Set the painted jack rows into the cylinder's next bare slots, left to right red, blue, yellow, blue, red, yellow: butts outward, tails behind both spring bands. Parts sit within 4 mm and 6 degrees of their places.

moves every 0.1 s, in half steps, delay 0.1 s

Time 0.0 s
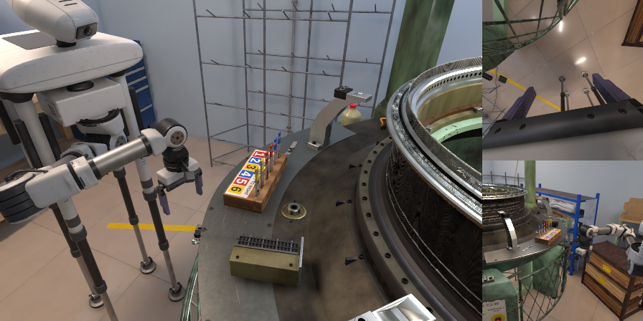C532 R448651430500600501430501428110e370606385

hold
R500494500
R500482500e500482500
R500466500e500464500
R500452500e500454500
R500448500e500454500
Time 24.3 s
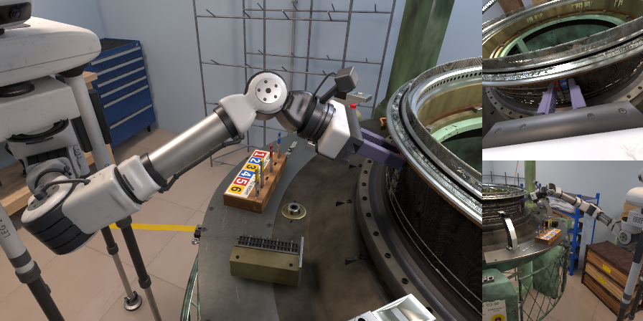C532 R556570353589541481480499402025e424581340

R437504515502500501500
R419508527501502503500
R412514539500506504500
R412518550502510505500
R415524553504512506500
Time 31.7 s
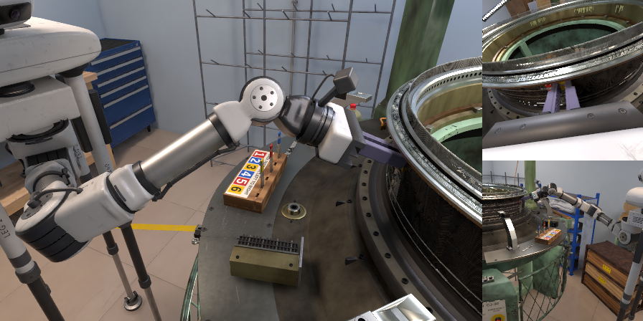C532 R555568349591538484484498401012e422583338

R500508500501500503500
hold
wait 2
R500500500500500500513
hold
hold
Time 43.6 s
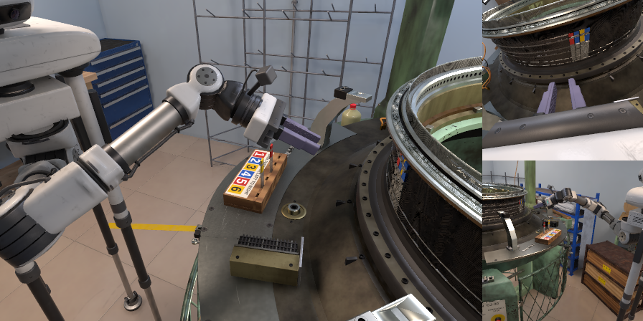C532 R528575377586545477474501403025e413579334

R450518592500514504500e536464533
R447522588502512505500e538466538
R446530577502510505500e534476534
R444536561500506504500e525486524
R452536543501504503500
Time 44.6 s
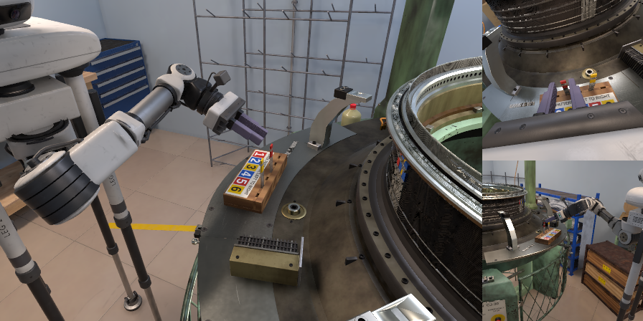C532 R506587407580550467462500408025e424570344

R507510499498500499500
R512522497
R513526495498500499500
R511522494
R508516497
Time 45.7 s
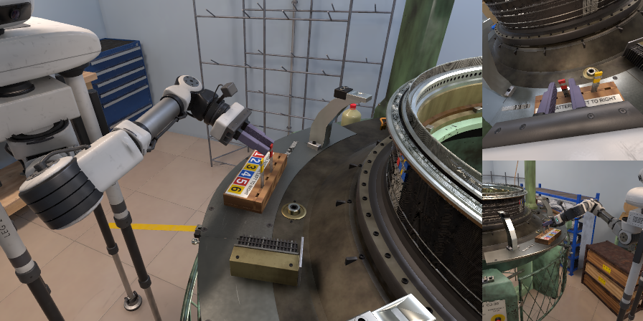C532 R510593406580549466462499408025e425572344

hold
hold
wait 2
R500498500
R500482500
R500462500e498490504
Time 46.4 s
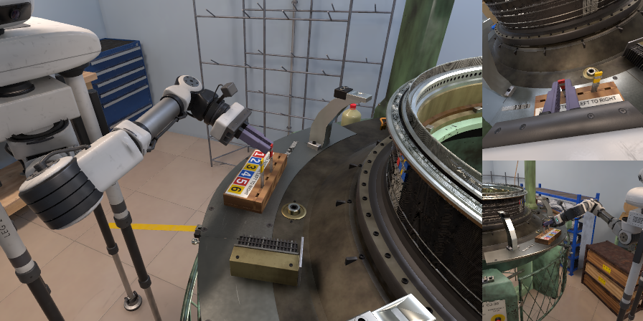C532 R510593406580549466462499408012e425572344

R502436496e493480506
R505418489498498499500e486474503
R518422462497494497500e473488486
R532440435499490493500e461512468
R542464416499488491500e455534457
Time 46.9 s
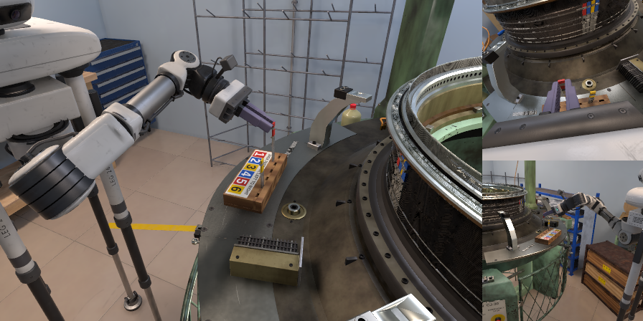C532 R511578404581549467463499407012e421568344

R545478408498488490500
R545482408498488490500
R545484408498486490500
R545484408498486490500e470546472
R546484407499488491500e477546477
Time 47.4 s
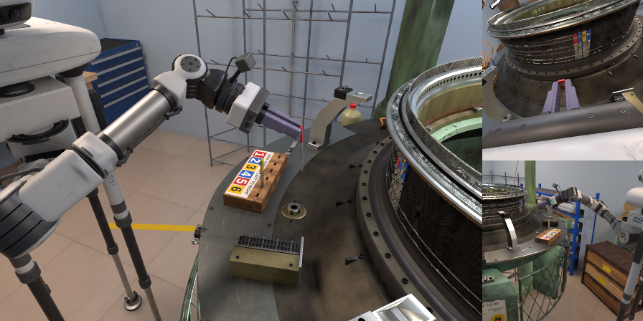C532 R523570379588541477474500403012e410577334

R546484407499488491500e483538484
R545484408498486490500e488532488
R550482413497488492500e502530494
R555484417499488493500e513520501
R560488434499490493500e525510508
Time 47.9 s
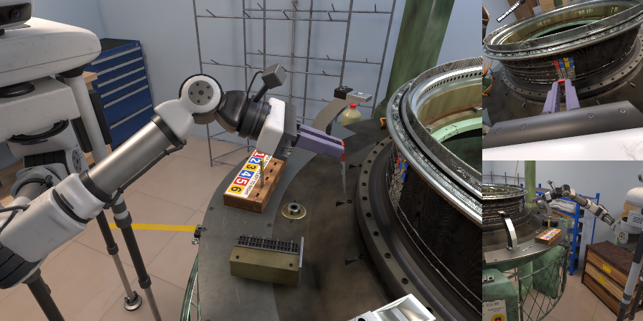C532 R534566356593535486485500401012e406587330

R560490451e535506515
R548492475499498497500
R532496492
R516498498
R506498500
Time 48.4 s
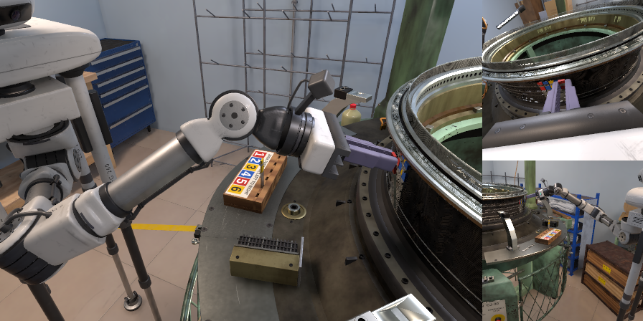C532 R548564342595531491491499400012e414588333

hold
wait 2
R500500500
hold
R504500500
R508500501502500501500
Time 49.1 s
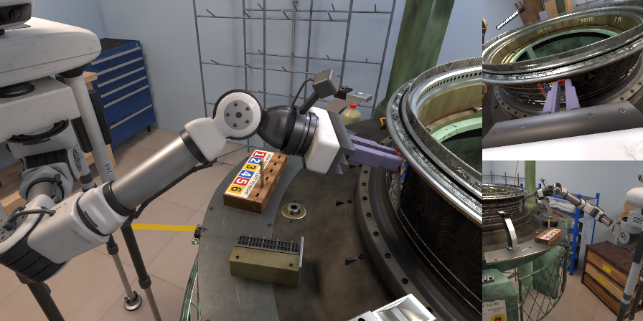C532 R549564342595531491491499400012e415588333

R511500500
R509502499
R507502499
R505500498
R504500500
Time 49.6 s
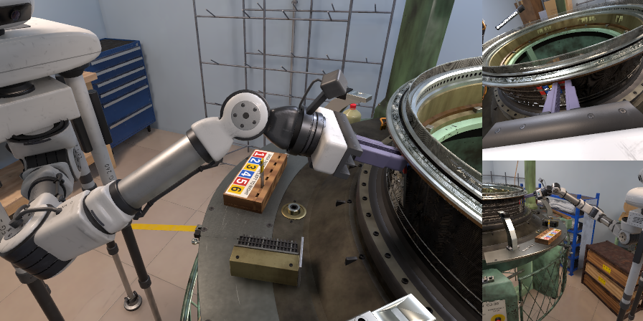C532 R551564342595532492491500400012e417588334

R504502502
R506504500501500503500
R507506499500500504500
R507506499500500504500
R506506500500500504500
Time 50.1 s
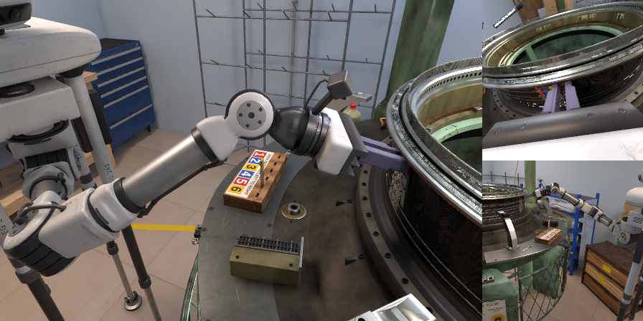C532 R553565342594534492491500400012e418587335

R507508499500500504500
R507510499500500504500
R505510498500500504500
R504510500500500504500
R504510500500500504500
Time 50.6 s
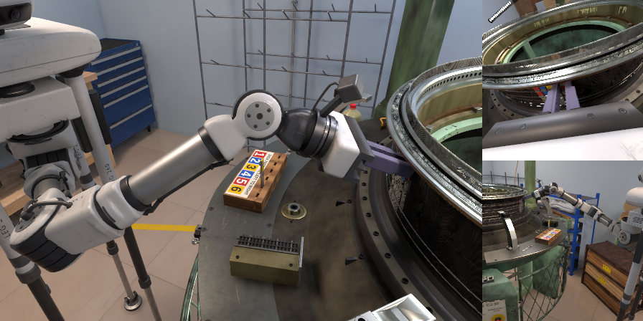C532 R554567341592538492491500400012e420586336

R502510501500500504500
R502510501
R500508500499500502500
R500504500
R500502500
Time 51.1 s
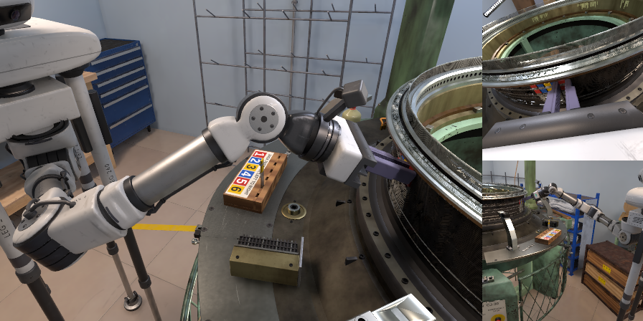C532 R555570342591540492491500400012e421586337

hold
hold
R500500500500500500513
hold
hold
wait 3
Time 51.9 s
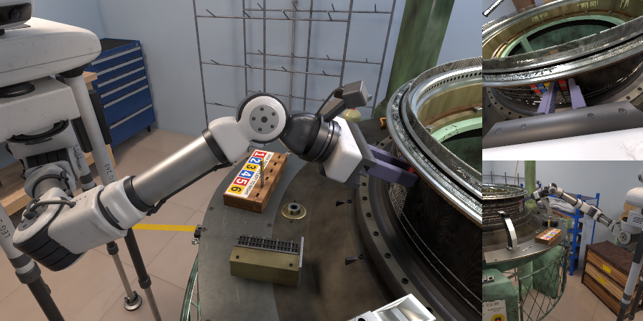C532 R555570342591540492491500400025e421586337

R497500501
R482500501
R464500504
R440502514502502501500
R425506529501504503500
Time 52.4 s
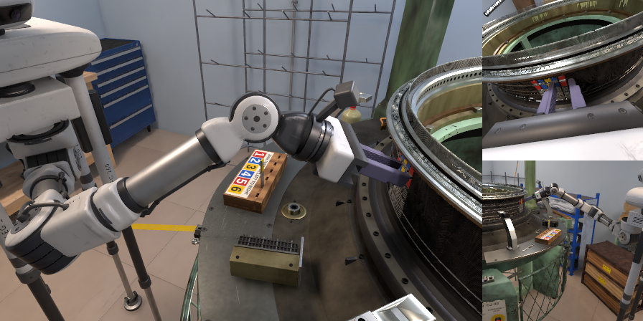C532 R551570342591540492491500400025e417587335

R423512550500508504500e451500477
R431518566500512504500
R438520576502514505500
R440520579501516507500
R440520581501516507500
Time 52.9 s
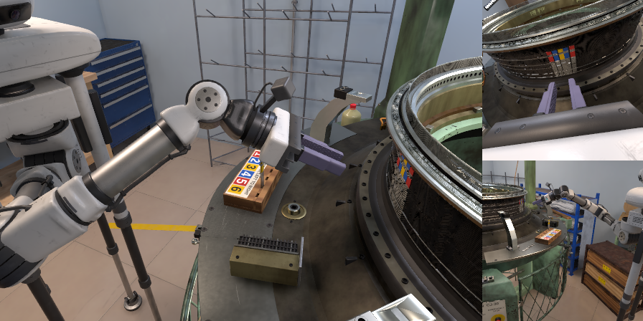C532 R534572354590542486484500401025e406585330

R442520582501516507500e505472509
R440520579501514507500e512474512
R441520577502514505500e517470516
R438524574502514505500e516468518
R437528571500512504500e518472519
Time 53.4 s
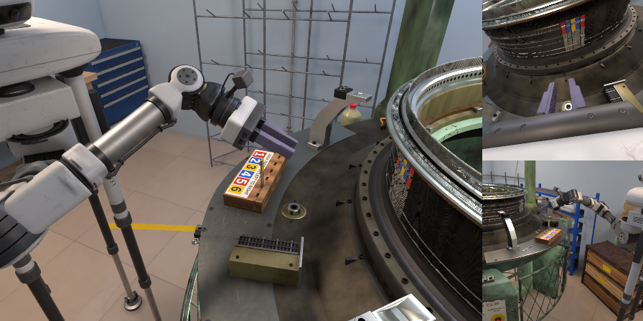C532 R518577375584547474470500404025e407577332

R439534557500510504500e512482512
R446536540e507494505
R461532525501502503500
R475524513
R487512505
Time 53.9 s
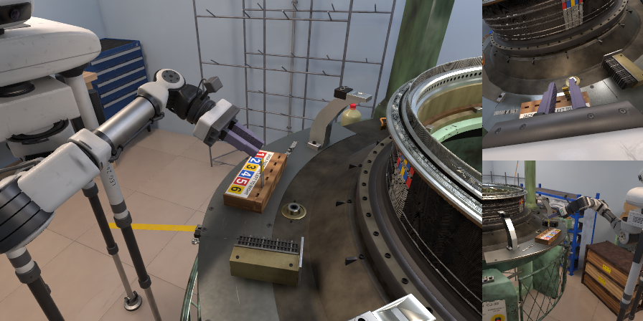C532 R503585391581549467462500407025e409574334

hold
R500500500
hold
R503502499
R505510498
R509518495498500499500
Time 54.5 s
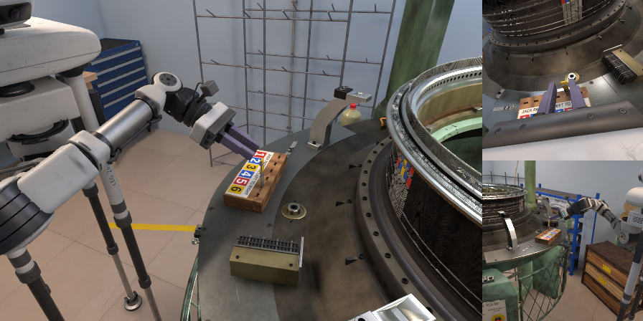C532 R501587392580550467462500407025e409574334

R511522494
R511522494
R508516497
R505512498
hold
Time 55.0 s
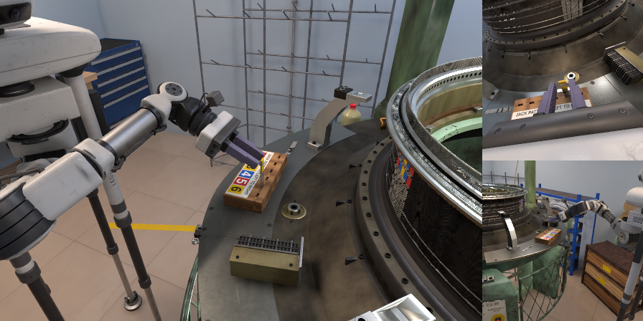C532 R503592391580549467462499407025e409576334

hold
R500500500500500500476
hold
hold
hold
hold
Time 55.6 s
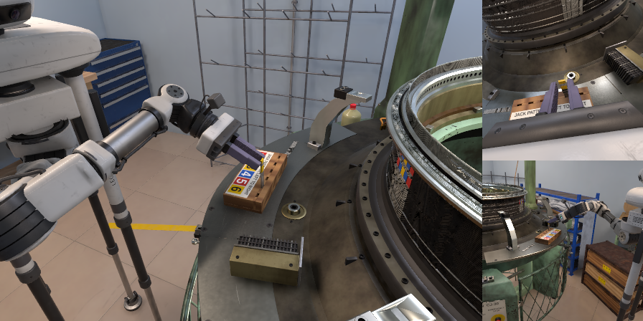C532 R504593390580549467462499407019e409576334

hold
R500496500
R500480500
R500460500
R502432494e497476507
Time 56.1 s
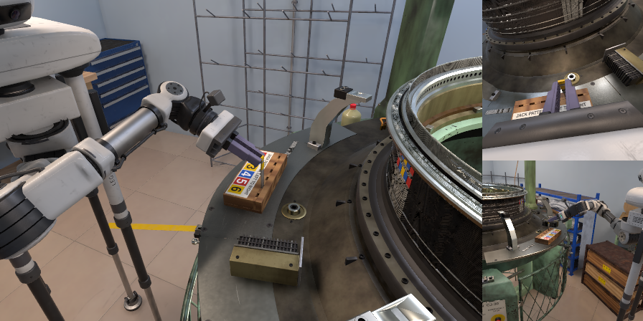C532 R504590390580550467462499407012e409576334

R511414485499498497500e493478506
R529422462498492495500
R547442435497488492500
R559464416498484490500
R563476414498482488500e476552475
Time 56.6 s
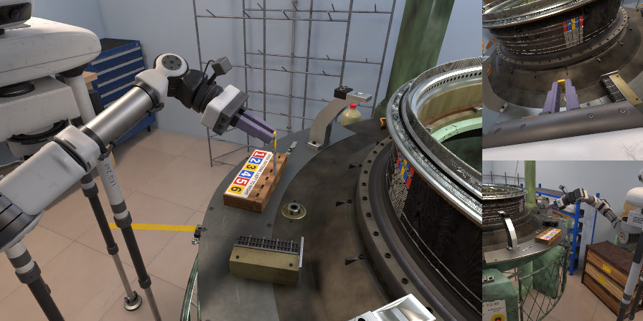C532 R511572380584546471468499405012e406573333

R563480412498482488500e483556478
R562482411498484488500e489548485
R562482411498484488500e496542490
R563482412498482488500e507538494
R568482416498482490500e515528500
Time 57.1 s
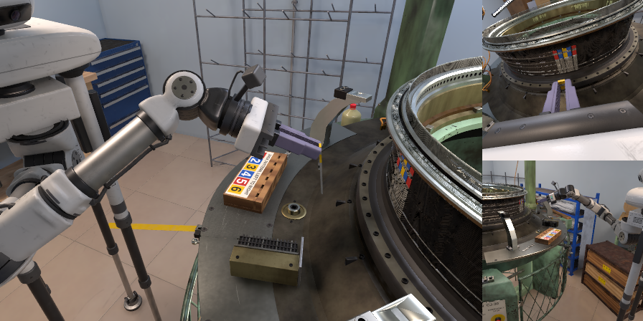C532 R527567356591538485483500401012e402585328

R570482421498486490500e532522507
R572484437499488491500
R569488455499492493500
R554494475499496497500
R536494491
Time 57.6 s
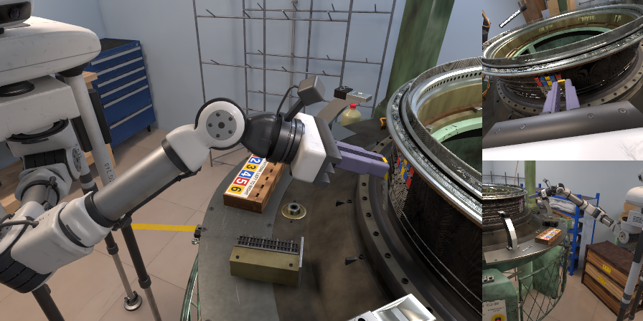C532 R545564338595531495495499400012e410590330

R518496499
R508498501
hold
hold
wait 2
R504502502501500498500
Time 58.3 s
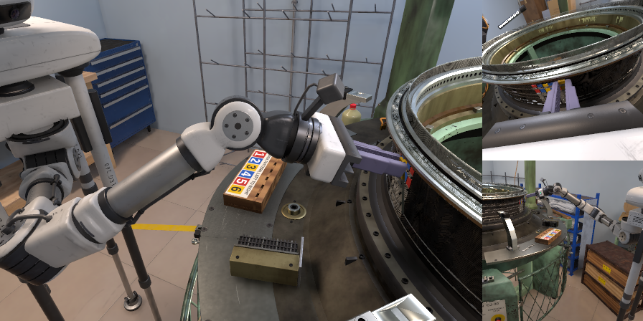C532 R549564338595531495495499400012e414589333

R506502502
R506502502
R506500500
R509500499
R509500499
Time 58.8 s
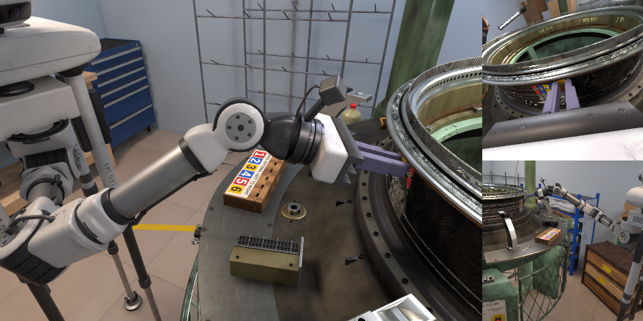C532 R550564338595531495495500400012e415589333

R506502500
R504502500
R504500500
R506502500
R506504500501500503500
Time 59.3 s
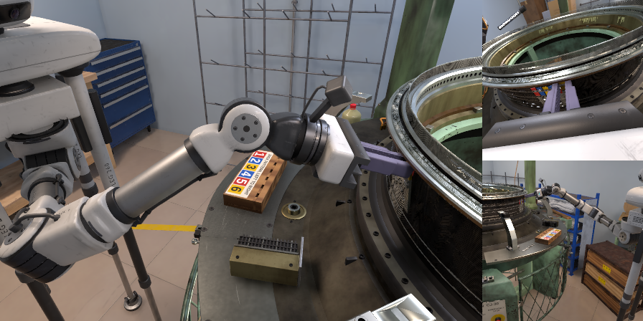C532 R552564338595531495495500400012e416589334

R506506500
R506506500500500504500
R507508499500500504500
R507510499500500504500
R506510500500500504500
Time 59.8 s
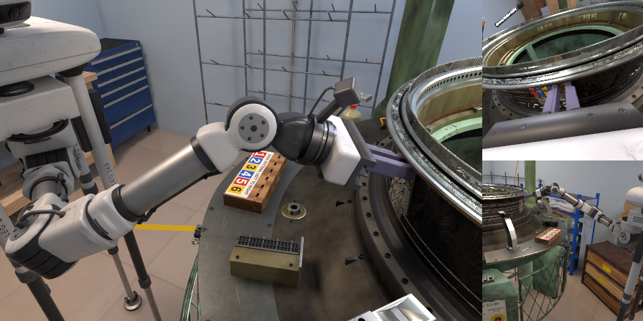C532 R553565338594533495495500400012e418588335

R504510500500500504500
R504510500500500504500
R503510499500500504500
R502510501500500504500
R500510500
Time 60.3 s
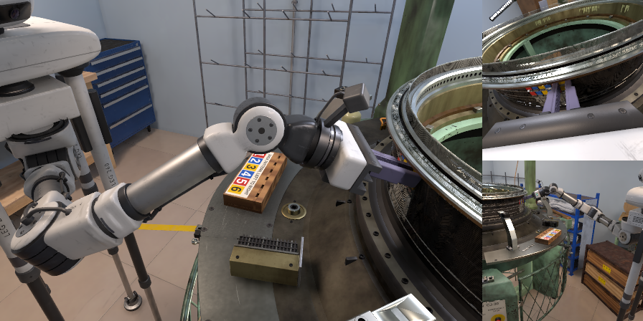C532 R554568338592538495495500400012e420588336

R500506500499500502500
hold
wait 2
R500500500500500500513
hold
hold
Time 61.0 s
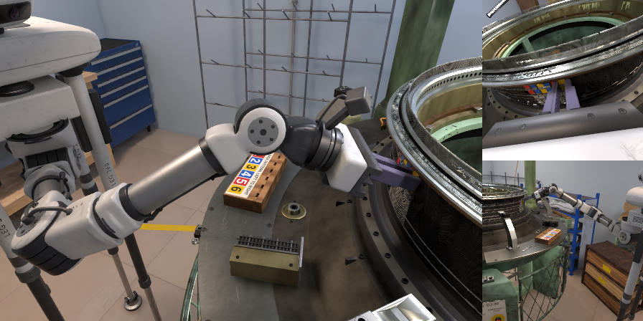C532 R555570338592539495495500400012e420588336

hold
hold
hold
R493500501
R478502501
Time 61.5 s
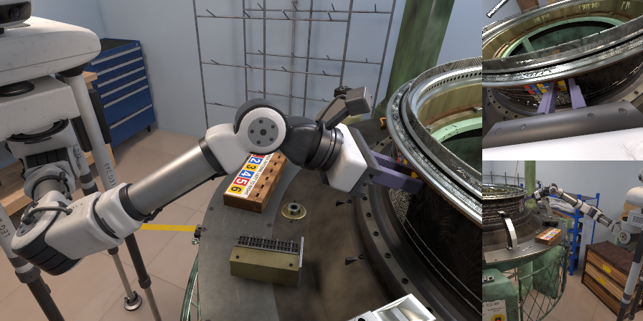C532 R554570338592539495495500400025e420588336

R456500501500500500540
R432496502500500500540
R419490502500500500540
R412486504499500502540e434508472
R413486505499498502540
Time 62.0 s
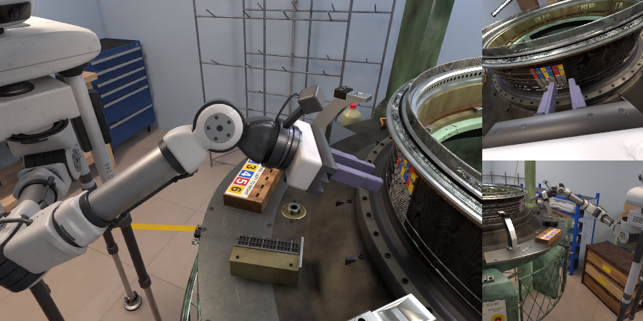C532 R541569339592539495495500400025e408589330

R425486503502498501540
R441488501502500501540
R458492502500500500540
R477496503500500500535
R491498501
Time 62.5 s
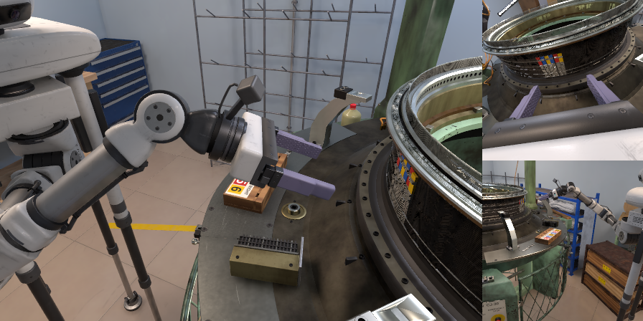C532 R523565339592539495495500400097e394590326

hold
hold
hold
hold
hold
